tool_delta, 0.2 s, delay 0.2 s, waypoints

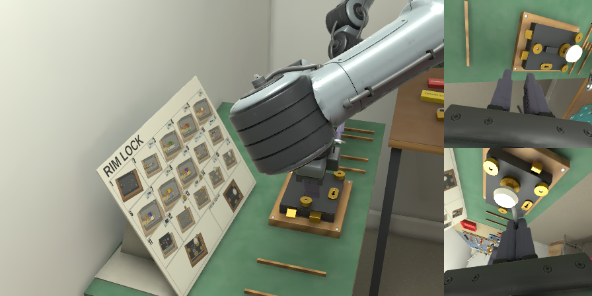R 237 678 1153, -19 78 -59, 93 34 15, 5. L 169 665 952, 11 93 35, 29 -37 89, 22. Base. Camera 826, -1 52 86, 100 2 0

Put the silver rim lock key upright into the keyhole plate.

R471505515504488566495 L477632516456500500500 B500500500
